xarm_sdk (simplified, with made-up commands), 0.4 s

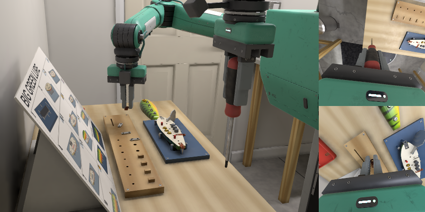R 591 -176 60, -1 0 -100, -94 34 1, 10. L 486 277 230, -1 0 -100, 0 -100 0, 29. Base. Camera 747 725 387, -26 -90 -34, -96 27 3
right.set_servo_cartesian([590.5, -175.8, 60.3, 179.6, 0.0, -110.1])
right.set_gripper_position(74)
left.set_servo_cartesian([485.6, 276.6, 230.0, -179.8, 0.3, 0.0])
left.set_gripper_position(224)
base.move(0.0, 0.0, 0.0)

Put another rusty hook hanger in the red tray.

right.set_servo_cartesian([675.2, -227.7, 56.0, 180.0, 0.0, -67.9])
right.set_gripper_position(52)
left.set_servo_cartesian([485.6, 276.5, 230.3, -179.8, 0.4, 0.0])
left.set_gripper_position(144)
